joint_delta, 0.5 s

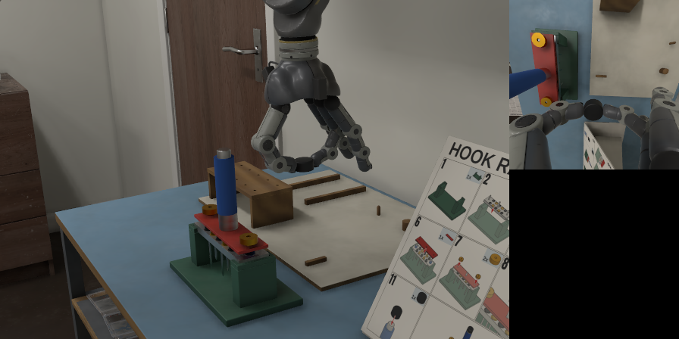R joints -12 47 -53 92 21 72 -68, 603 -243 190, 1 -1 -100, 100 -8 1, 27, tips 0 -27 157, 30 106 171, 0 23 159, -30 95 176. Torso joints 772. Base. Camera -24 -1138 540, 49 82 -31, 85 -53 -5

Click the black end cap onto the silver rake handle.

R382343414663419474518485t500504499i500501499m500493497r500500500 B500500500
